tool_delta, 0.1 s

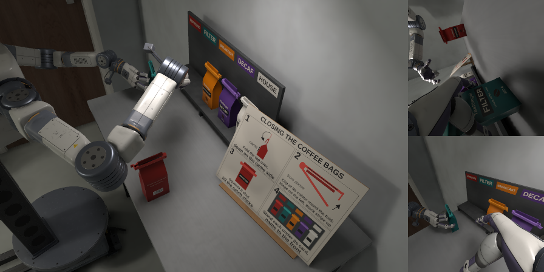R -128 630 880, -48 82 32, 56 1 83, 96, tips 15 -13 123, 24 104 125, 6 106 125, -10 40 66, -21 39 59. L -225 803 1128, 88 40 25, -28 0 96, 96, tips 15 12 123, 24 -106 124, 6 -106 125, -10 -40 66, -21 -39 59. Base. Camera 891, 1 71 71, 100 -1 0

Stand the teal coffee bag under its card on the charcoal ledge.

R500500500t500500500i500502500m500500500r500500499l500500499 L500500500t500495501i500502501m500503500r500500499l500500500 B500500500
